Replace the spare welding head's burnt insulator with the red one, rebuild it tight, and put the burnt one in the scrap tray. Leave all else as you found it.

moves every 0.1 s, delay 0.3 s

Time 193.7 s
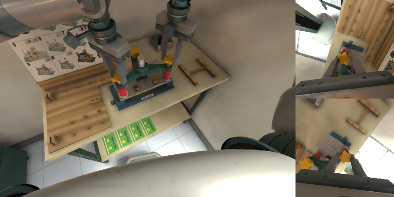C559 R522594352500600500579500438047e605520337 L471595327500600500419500559047e388542314

hold
hold
hold
hold
R499499499500500500500
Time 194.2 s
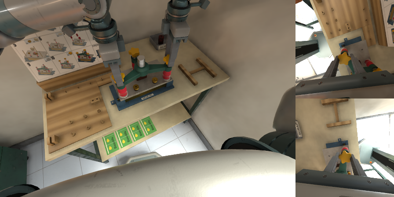C559 R523594353500600500516500401047e605516336 L471595327500600500473500596047e389545315

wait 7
R499499499500500500516 L499499498500499500516
hold
hold
R500499498
R500499498500499500500
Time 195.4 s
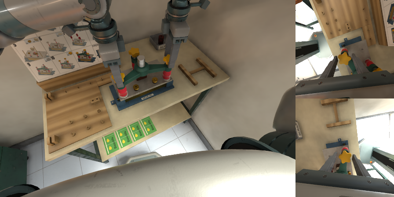C559 R522594353500600500515500401063e605516336 L471595327500600500473500596063e389545315

R500499499500484500500 L500500499500484500500
R500499499501462500500 L500500499500463500500
R500500499501443500500 L500499499500444500500e498480497
R500500498500434500500 L500499499500434500500e496472495
R500499499500431500500 L499499498500430501500
R500499498500429500500e500511503 L499499498500429500500
